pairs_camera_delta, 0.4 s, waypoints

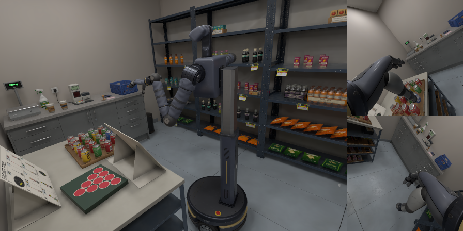R 165 -350 1953, 9 93 34, -96 -1 28, 62, tips 15 9 124, 24 85 125, 6 85 125, -10 40 66, -21 39 60. L -281 -192 1452, -42 71 57, 76 62 -21, 96, tips 15 12 123, 21 -106 124, 4 -106 125, -13 -107 122, -28 -104 102. Base. Camera 694, -9 -93 -34

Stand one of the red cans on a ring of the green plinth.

R: position x=-1 y=+0 z=-1 rotation rx=+0.2 ry=+0.1 rz=+0.1 grip=-1 thumb thumb_x=+0 thumb_y=+0 thumb_z=+0 index index_x=+0 index_y=+0 index_z=+0 middle middle_x=+0 middle_y=+0 middle_z=+0 ring ring_x=+0 ring_y=+0 ring_z=+0 little little_x=+0 little_y=+0 little_z=+0 | L: position x=-1 y=+1 z=-1 rotation rx=+0.0 ry=+0.0 rz=-0.2 | base forward=+94 left=+11 turn_left=+14.4
